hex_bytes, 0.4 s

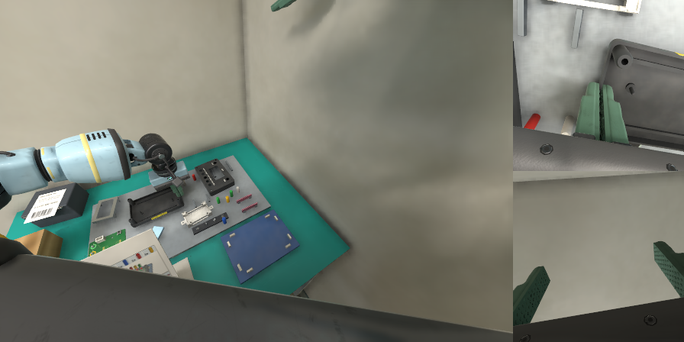R 26 -43 506, -45 33 83, 30 93 -21, 110. L -287 513 390, 0 100 1, -87 1 -50, 2. Base. Camera 1419, 0 71 70, 100 0 0

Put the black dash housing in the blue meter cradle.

80080080080080080000085A77E5FD7F9816800FFF800800800
